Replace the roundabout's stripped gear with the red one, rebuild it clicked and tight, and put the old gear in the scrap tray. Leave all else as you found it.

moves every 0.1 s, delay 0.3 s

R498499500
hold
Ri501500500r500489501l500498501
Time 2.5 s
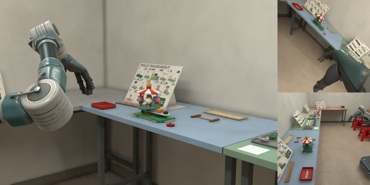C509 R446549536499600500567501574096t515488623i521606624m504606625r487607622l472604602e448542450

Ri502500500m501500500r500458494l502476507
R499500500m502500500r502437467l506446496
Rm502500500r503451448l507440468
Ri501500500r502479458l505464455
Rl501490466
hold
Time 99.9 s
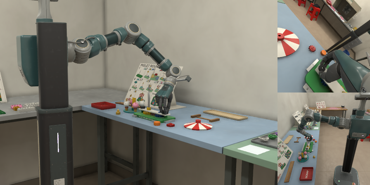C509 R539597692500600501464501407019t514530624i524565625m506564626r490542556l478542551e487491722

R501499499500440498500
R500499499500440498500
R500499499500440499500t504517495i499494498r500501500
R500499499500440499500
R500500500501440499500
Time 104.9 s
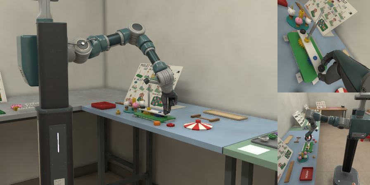C509 R540597692500600501550499587033t515523624i523571625m506571625r490540566l478539560e495492713

hold
R500500500
hold
R499500500500500500500
hold
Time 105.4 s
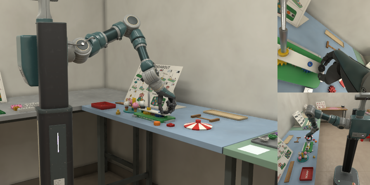C509 R539597691500600500587500550033t515523624i523571625m506571625r490540566l478539560e490484716

Rt500505500i500496500m500495500
hold
Rt500505500i500496500m500495500
Rt500505500i500496500m500495500
Rt500500499i500496500m500495500
Rt500499500i500498500m500495500
Rt500505499i500499500m500499499
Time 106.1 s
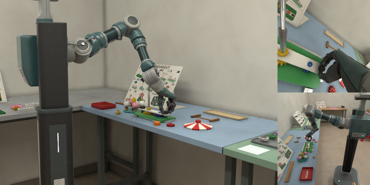C509 R539597692500600500587500550023t515528625i523566625m506566625r490540566l478539560e490484716

Rt501513497i500497499m500497498r500500498l501501498
Rt501515496i499495498m500496497r500500497
Rm500495498r500500497l501501497
R500499500500488500500i499494499m500494498r500500497
R500498500500466499500i499494499r500500497l500500498
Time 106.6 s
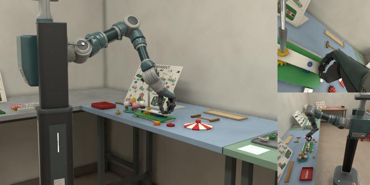C509 R539597691500600500587500550019t515530624i524565625m506563625r490540564l479540558e490485716

R500498500500450499500t501513497r500500497l500500498
R500499500500443500500t501515496i499494498r500500497l500500498
R500499500499440500500t501517495i499493498m500493497r500501497l500501498
R499499499500439500500t501518495r500501497l500501498
R499499499500439500500i499492498l500501498
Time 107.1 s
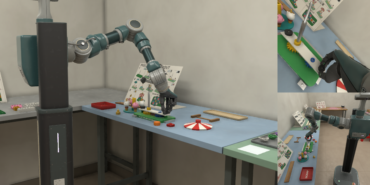C509 R539597692500600500541500591019t516529624i523564625m506562625r490540560l479540554e496493713

R499499499500440499500r500501498l500501498
R499499500500440499500t500516495
R499499500499440500500
R499499499499440500500m500492497r500502499
R499499499499441499500
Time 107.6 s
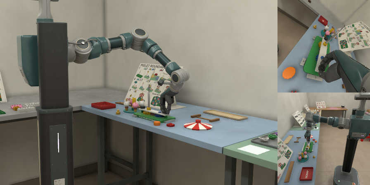C509 R540597692501600501436500577019t516530624i524565625m506563625r490542557l478542551e501503710

R499499499499441499500
R500499499499440500500
R500499499499440500500
R500499499499440499500
R500499499499440499500e479481518
